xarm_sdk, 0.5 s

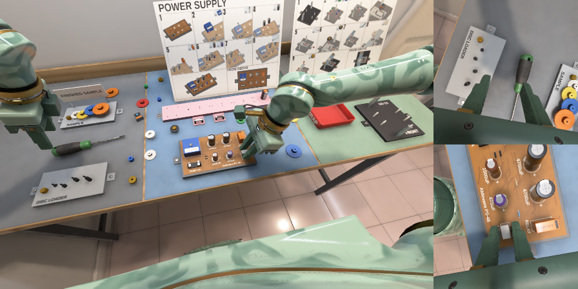R 388 -150 34, 0 35 -94, 100 -1 0, 20. L 477 331 135, -5 36 -93, 99 14 1, 46. Base. Head -12 58. Camera 164 -15 463, 52 -11 -85, -21 -98 0
right.set_servo_cartesian([388.2, -150.0, 33.6, -179.8, -20.6, 89.4])
right.set_gripper_position(152)
left.set_servo_cartesian([477.5, 331.4, 135.1, 179.6, -21.3, 98.4])
left.set_gripper_position(358)
base.move(0.0, 0.0, 0.0)
head.move(-12.3, 57.7)

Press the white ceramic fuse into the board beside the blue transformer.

right.set_servo_cartesian([417.1, -129.5, 83.0, -179.4, -22.4, 89.2])
base.move(0.0, -0.1, 0.0)
